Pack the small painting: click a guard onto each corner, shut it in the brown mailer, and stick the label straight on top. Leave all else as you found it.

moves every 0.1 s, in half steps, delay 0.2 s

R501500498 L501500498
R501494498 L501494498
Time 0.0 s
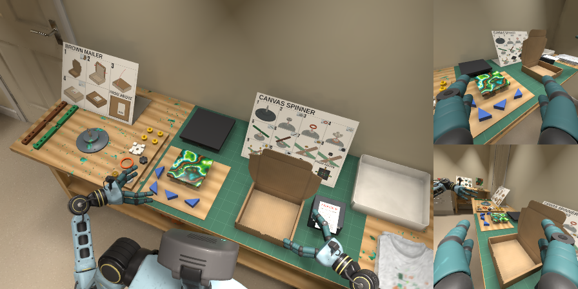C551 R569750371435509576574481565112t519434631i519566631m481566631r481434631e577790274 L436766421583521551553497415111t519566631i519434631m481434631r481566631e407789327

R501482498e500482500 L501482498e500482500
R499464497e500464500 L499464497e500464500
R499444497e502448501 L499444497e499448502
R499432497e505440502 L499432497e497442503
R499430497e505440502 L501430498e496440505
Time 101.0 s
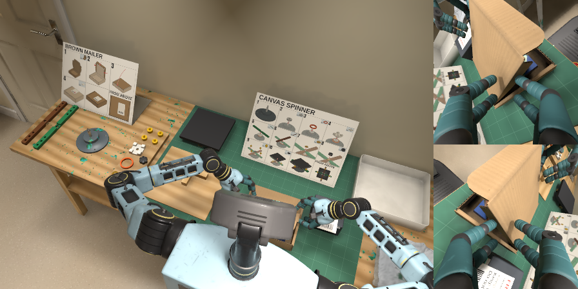C551 R580785401444576534478448582027t519478631i519522631m481522631r481478631e639726313 L532784420563576487427552455028t518522631i519478631m481478631r481522631e427738396

R502528486509480475500e500494509 L489530491523522512500
R510504493503488484500e501492507 L492518494517518512500
R516480498497504492500t500498500 Lt500501500
R518466504491526505500 Lt499502500
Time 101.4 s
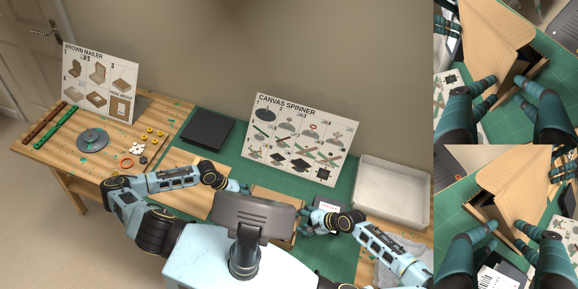C551 R580792397450578537467443575026t519480631i519522631m481522631r481478631e639726311 L529792417561579493424557468026t519520631i519478631m481478631r481522631e424738394

R515458505485546515500 Li500503500
R510456507479566523500
R502454505476582529500 Li500504500
R477458498472594534500 Li500505499
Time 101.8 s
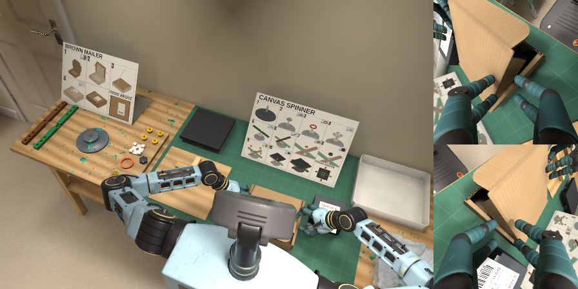C551 R583788397454580538473446580028t519479631i519522631m481522631r481478631e640724310 L528793417559581493421555475030t519522631i519475631m481478631r481522631e425738394

R448464488471602537500
R421470481468608538500 Li500505499
R408474475467610540500 Li500505499
R402474475467612540500 Li500506499
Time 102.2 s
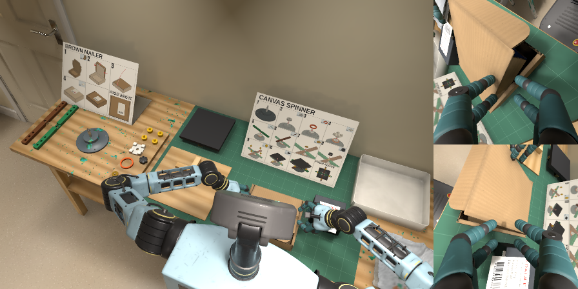C551 R581782398461579547519457588028t519478631i519522631m481522631r481478631e641723308 L529793417558581493421555475030t518522631i519476632m481478631r481522631e425738394

R402474475469612541500
R404474475470610539500e454560585
R410474476471606537500 Li500507499
R417476479475596533500
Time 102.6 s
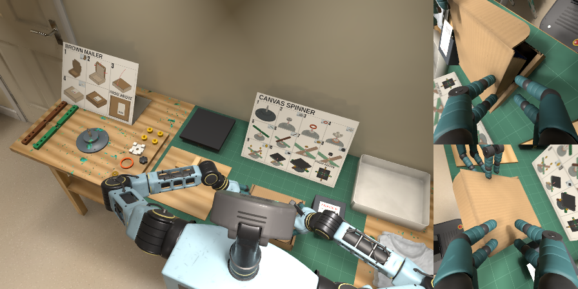C551 R567779394473581552572481567028t519478631i519522631m481522631r481478631e638729314 L529793417558581493421555475029t518522631i519476631m481478631r481522631e425738394

R427480481476584529500 Li500507498
R442484483481566522500
R454488486486552518500
R470492489491532511500
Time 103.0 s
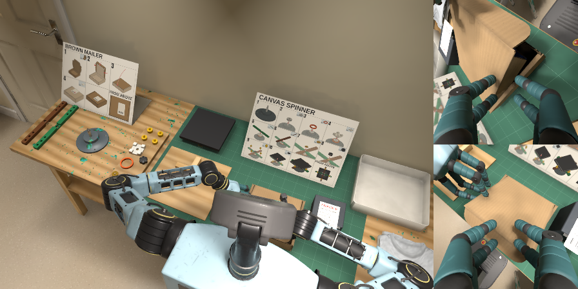C551 R556776392484584551596502527028t519478631i519522631m481522631r481478631e629739327 L529793417558581493421555475029t518522631i519477632m481478631r481522631e425738394

R484496493495518507500
hold
hold
hold
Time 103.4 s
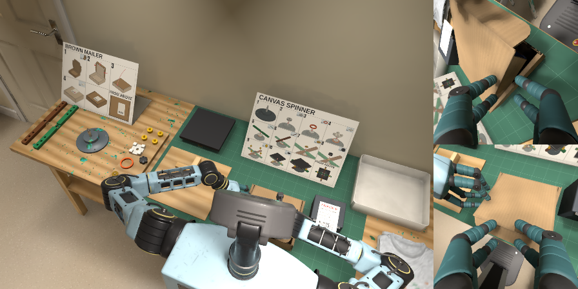C551 R549774390489587548599513499028t519478631i519522631m481522631r481478631e623744333 L528793417558581493421555475027t518522631i519479631m481478631r481522631e425738394

hold
R490516498t500505500i500496500m500496500r500505500 Li500505499
R478532495e478534495
R470548493t500505500i500496500e466552487
R466554492t500504500i500496500m500496500r500504500e459560480
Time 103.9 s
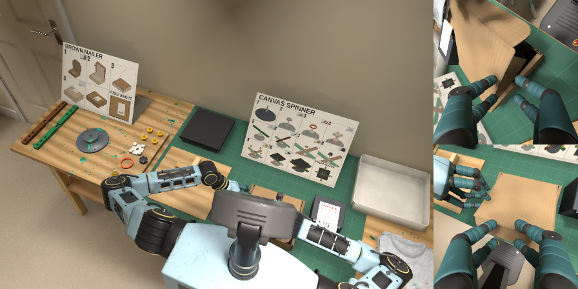C551 R548774390489587548599513498026t519479631i519521631m481521631r481479631e622744334 L528793417558581493421555474027t518522631i519479631m481478631r481522631e425738394

R473550492i500496500r500504500e465552476 Li500504500
R482544492500498500500m500496500e474540475 L499498497499500502500
R492530494t500504498i500494498m500495498r500506498 L495486502496494500500
Rt500501500i500499500m500498500r500501500 L490472507491484500500i500504499
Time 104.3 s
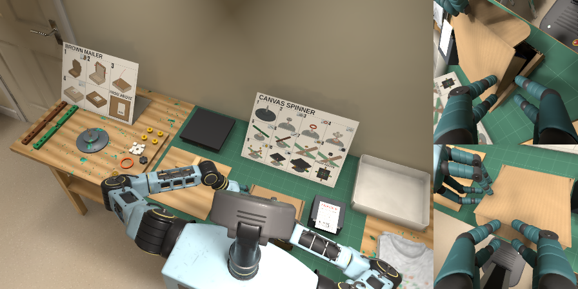C551 R544782389489587548599513498015t519485631i519516631m481517631r481484631e617752332 L528793417558581493421555474027t518522631i519479631m481478631r481522631e425738394

Rt500503499i500495499m500496499r500505499 L489464510481468503500
Rt500506498i500491497m500492497r500509497 L493460512474452504500i500499500
Rt500498501i500501501m500501501r500498501 L496458514463436505500i500497501
L502458516455422504500
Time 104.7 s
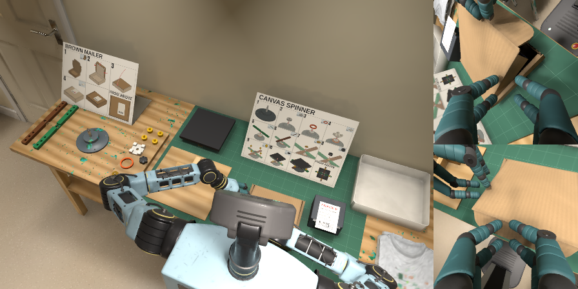C551 R543785389489587548599513499009t519487630i519513630m481513630r481488630e615755329 L527790418558581494422554467024t518522631i519482631m481478631r481522631e424737394

L514464528447410505500i500497500
Ri500504501 L528476541443400506500
Ri500504501 L544488554440396507500
Ri500504501 L551496562438394508500e572528534
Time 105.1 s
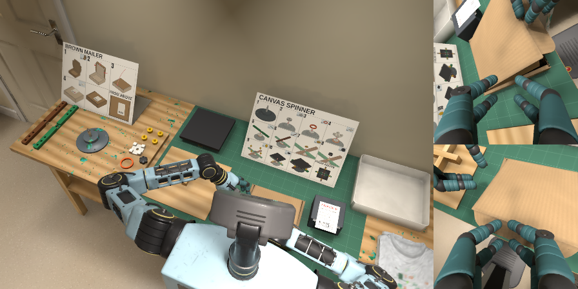C551 R542786389489587548599513499009t519486631i519511630m481513630r481487631e615755329 L527784421557582498440540431027t518522631i519479631m481478631r481522631e424736395

Ri500505502 L558500567438394508500e582526536
L560502568438394508500
Ri500505502 L560504568440392507500
Ri500506502 L560504568440392507500
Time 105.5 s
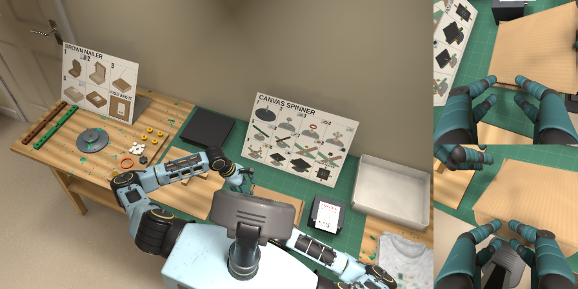C551 R542786389489587548599513499010t519486631i519512630m481514631r481486631e615755329 L534783430554584501487510401028t518522631i519478631m481478631r481522631e434740399

L559504565442396507500
L555504563444400508500
Ri500507502 L551502557449410506500
L546502551456420505500
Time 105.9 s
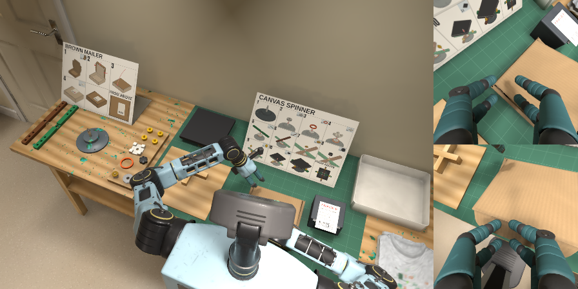C551 R542786389489587548599513499010t519486631i519512630m481514631r481486631e615755329 L543784441549587502541478412028t518522631i519478631m481478631r481522631e448743404

Ri500507503 L538502538465436504500
L527500529472450503500
L518498519484468502500
Ri500506502
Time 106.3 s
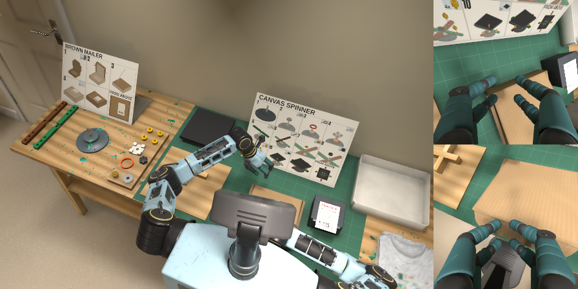C551 R543786389489587548599513499012t519486631i519514631m481514631r481486631e615755329 L550784449546589500575461446028t518522631i519478631m481478631r481522631e462743406

L503500503497492501500
Ri500505501
hold
hold
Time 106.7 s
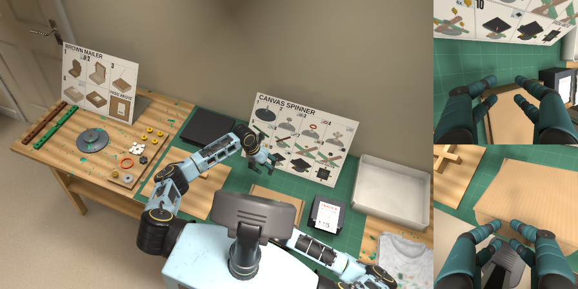C551 R543786389489587548599513499013t519486631i519515632m481514631r481486631e615755329 L552784452545589499582459460028t518522631i519478631m481478631r481522631e466742407

hold
Ri500504501 L510518493t500495500i500505500m500505500r500494500
L520536489
L529552484t500495500m500505500r500494500
L534558482t500495500i500505500m500505500r500496500e527512492
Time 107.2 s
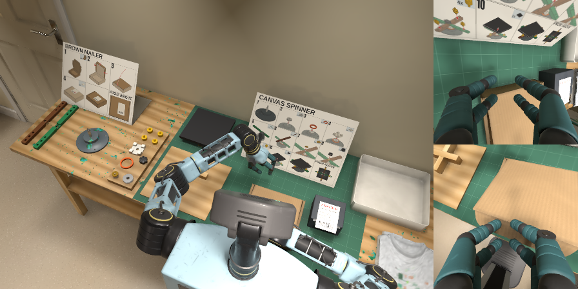C551 R543786389489587548599513499013t519486631i519515631m481514631r481486631e615755329 L552785452545589500582459460026t518521631i519478631m481479631r481521631e466742407

Ri500503501 L534562482t500497499i500503499m500504499r500496499
L532562481t500492497i500512496m500512496r500487495
L530560481t500497499i500503499m500504499r500496499
L527556479t500495498i500508497m500508497r500492497
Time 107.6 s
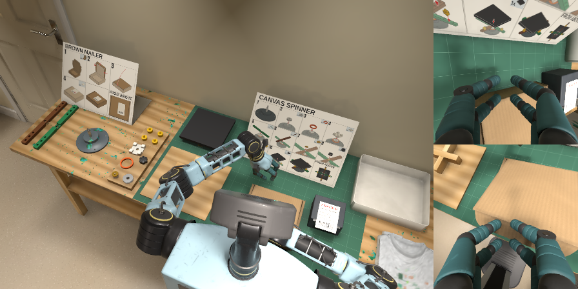C551 R543786389489587548599513499013t519486631i519515631m481514631r481486631e615755329 L557792450545589499582459460015t518515631i519484631m481484631r481515631e470745405

L517540477t500503502i500496502m500495502r500506502
R500500500i500502501 L507524475
R503504508 L499510478
R505506518 Lr500503501
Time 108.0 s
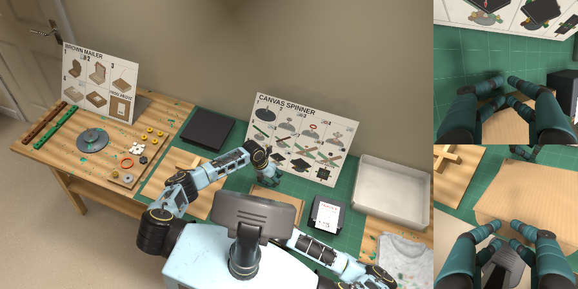C551 R543786389489587548599513499013t519486631i519515631m481514631r481486631e615755329 L561802447545589499582459460003t518510629i519491629m481492629r481508629e474747403

R508510526
R509512528i500501500
R510512526i500499500
R509514524503500499500i500499499
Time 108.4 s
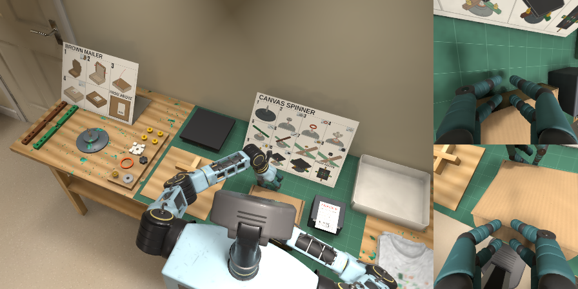C551 R543786391489587547599513499014t519486631i519516632m481513631r481486631e615755329 L562804445545589500582459460011t518513631i519486631m481486631r481514631e473748402

R506522516511500496500m500504502
R501532507518500495500
R497540497523500493500m500507503e495520467
R497542492524500491500m500508503e489530456
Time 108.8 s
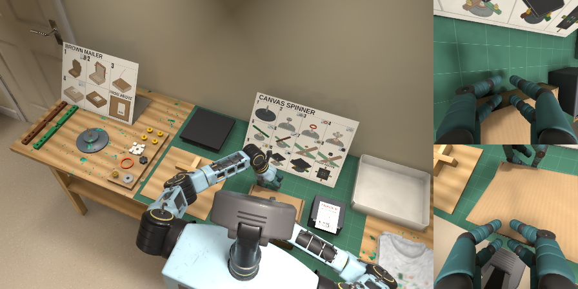C551 R545788394489587548599513499012t519486631i519514631m481510629r481486631e615755330 L561803445545589500582459460011t518514631i519486631m481486631r481514631e473748403

R497538492524500491500m500509504e485532454 Lm500501500r500501501
R497534492521500492500m500510504e486530457
R496522485m500510504e486526461
R492514479511500496500i500500501m500511503e487522464
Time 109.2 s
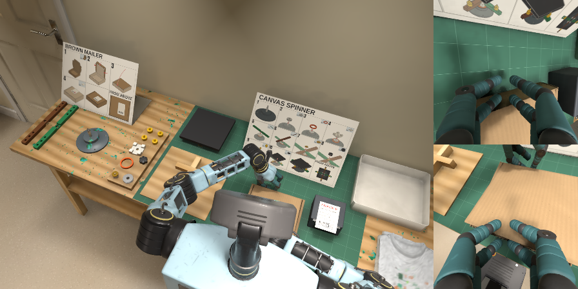C551 R544794394493582557600508500012t519486631i519514631m481510630r481486631e614758324 L561803445545589500582459460011t518514631i519486631m481485631r481513631e473748403

R493514477511500496500e487520464
R492522479513500495500m500509502e486520461
R496528485516500494500e487520459 Lr500501500
R497532488518500495500i500499500e487518459 Lm500501500
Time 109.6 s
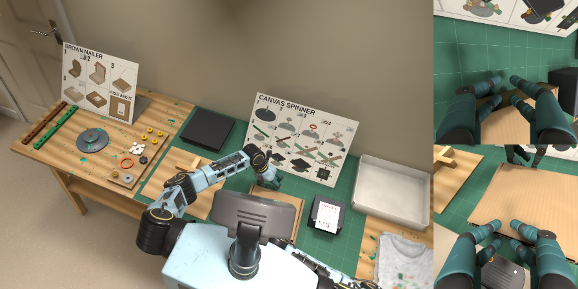C551 R543797391495578563600506501013t519486631i519515631m481515632r481486631e612762318 L561803445545589499582459460011t518514631i519486631m481486631r481514631e473748402

R497532492516500494500e486516461 Lr500502500
R498530495516500494500m500502501e487516466
R497534497513500495500m500502501e486514468 Lm500501499
R498536499511500496500m500501501e485514469
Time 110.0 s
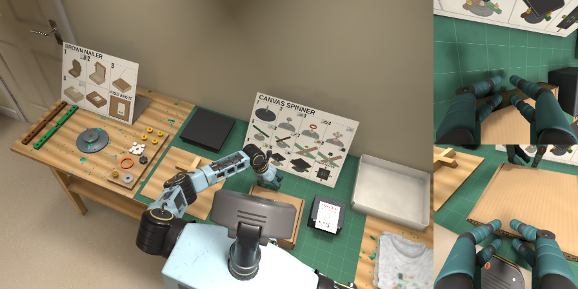C551 R543800390498572570600502501012t519486631i519514632m481518632r481486631e610765312 L561803445545589499582459460011t518514631i519486631m481486631r481514631e473748402

R498530504510500498500m500501501 Lr500501500
Rm500502501
Ri500500499m500502501
Rt499500500
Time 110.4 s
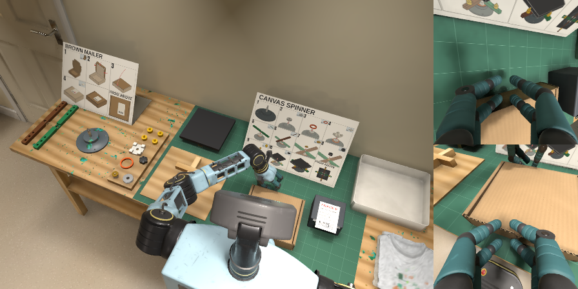C551 R543804389500567574600499501012t519486631i519514631m481515631r481486631e607767308 L561804445545589499582459460011t518514631i519486631m481487631r481515631e473748402

hold
hold
R502482496498498499500t499493500i500507500m500509501r500494500 L499478506m500500501
R507458494498496495500t499492500i500508500m500510501 L495458511
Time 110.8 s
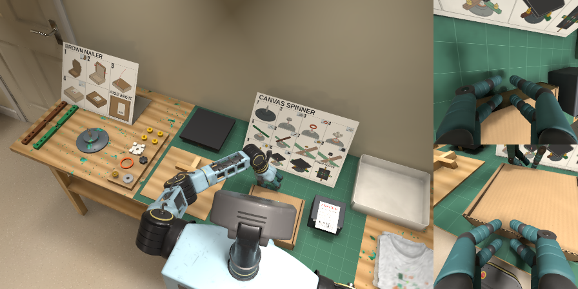C551 R543805389500566575600499501012t519486631i519514630m481515631r481486631e607767307 L561804445545589500582459460011t518514631i519486631m481487631r481514631e473748402

R530442496502492481500t499491500i500508501m500511501 L484428511503502499500
R557440499505486463500t500497500i500502500e542472514 L465410500504508500500r500499500
R590448504507478444500t500501500m500501500 L439410480513522499500
R615452511507472429500m500498499 L415424460522536501500
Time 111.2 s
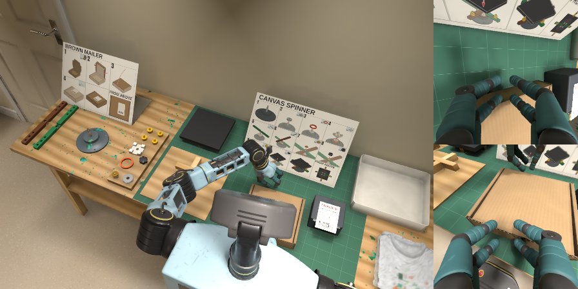C551 R545799389501566575600495503027t518478631i519521631m481523632r481481631e608767307 L560797446545589500582459460011t518514631i519486631m481486631r481515631e472747404

R632452517509468419500i500499500m500496499 L397442442529550499500
R641452518509468414500e586420492 L384454430533558499500e359484482
R642452519510466413500e584412482 L379460423535562500500e354474473
R645454518510466413500e578406471 L375464421537564501500e354460464
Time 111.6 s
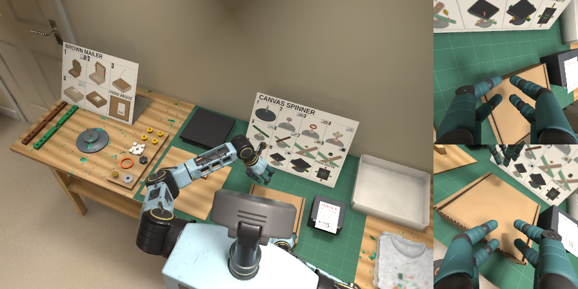C551 R562792391513561579590460516025t518480631i519520631m481522631r481480631e619759308 L548786441546589502573464441011t518514631i519486631m481486632r481514631e458746405

R645454518510466413500m500499500e570402459 L375466421537566501500
R645454518510468413500 L375466421537566501500
R640456515510468417500 L379466423537564501500
R629460515510470423500 L386468426534562502500
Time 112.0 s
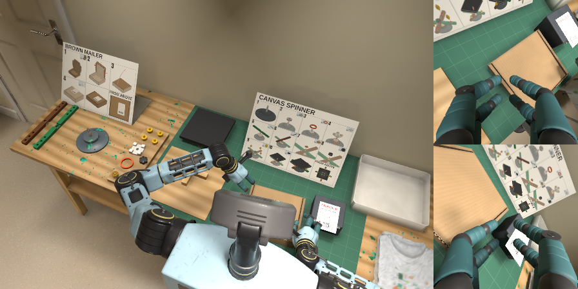C551 R585785394523548585559424528024t518480631i519520631m481520631r481480631e631745304 L529780430547588506549479415011t518514631i519486631m481486632r481514631e435741400

R609466511508476436500 L402472435528554501500
R586474507507482449500 L421478446522544501500
R555482504504488467500 L450486465513528501500
L473492482
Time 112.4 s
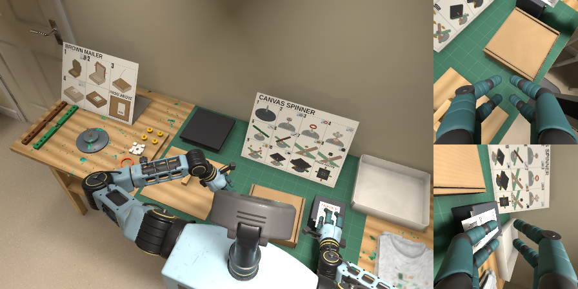C551 R604778396526535590520407530024t518480631i519520631m481520631r481480631e638732295 L512775420549587507521496402011t518514631i519486631m481487632r481514631e415728390

R511496500 L488496493502508501500
hold
hold
hold
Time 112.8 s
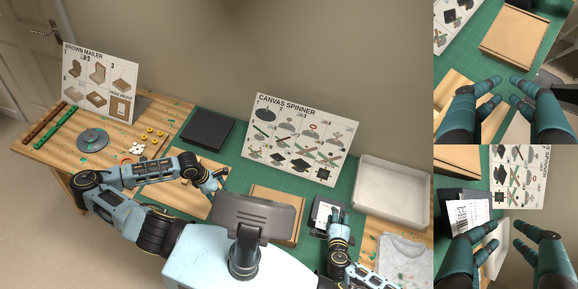C551 R609777397525531592508405530024t518480631i519520631m481520631r481480631e639728292 L508774417549587506512500401011t518514631i519486631m481487632r481514631e409720386

R489512480503502499500
R477528462503504499500
R461546439505508498500
R453556427507510499500
